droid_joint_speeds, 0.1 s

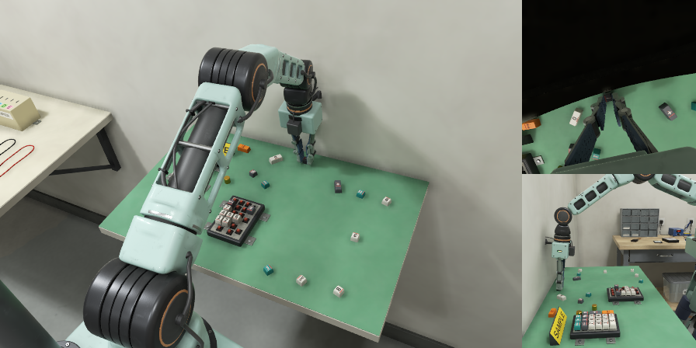R joints -11 63 2 62 -3 49 8, 688 141 29, 11 1 -99, 11 -99 0, 16. Torso joints 430. Base. Camera -105 -338 847, 57 46 -69, 55 -83 -10

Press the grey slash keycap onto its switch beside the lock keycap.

[0.00, 0.00, 0.00, 0.00, 0.00, 0.00, 0.00, 0.90, 0.000, 0.000, 0.000, 0.00]
